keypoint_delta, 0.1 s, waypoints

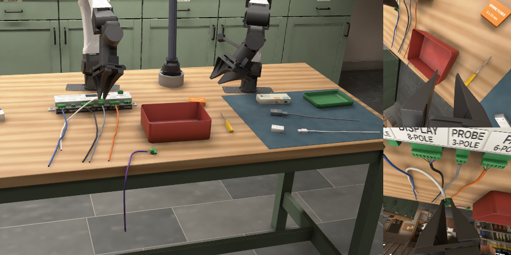R -249 679 1608, 7 79 -60, 84 28 46, 14. L 121 605 1642, -53 83 -17, 73 55 41, 37. Camera 762, 3 43 90, 100 -6 0

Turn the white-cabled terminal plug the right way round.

R520488550603467494579458496 L403488460441454586476481574
